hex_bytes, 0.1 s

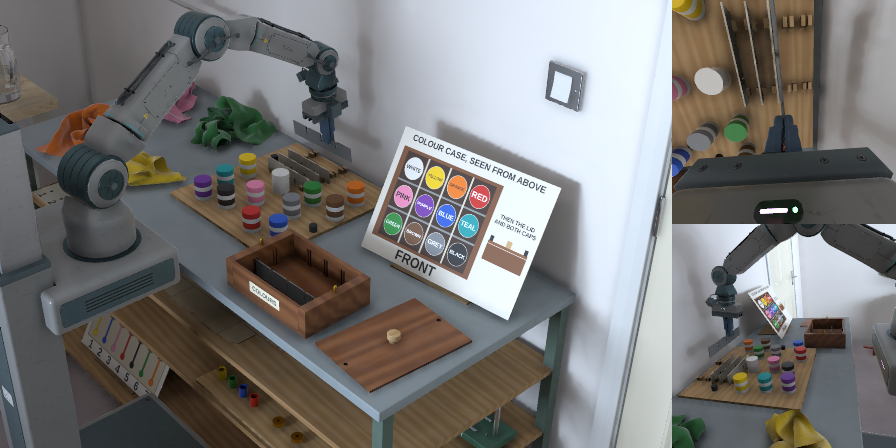R -17 1184 2322, 9 99 8, 74 -12 66, 2. Base. Camera 2108, 0 53 85, 100 0 0

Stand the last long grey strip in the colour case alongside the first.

71B72A7E3800800800FFF800800800
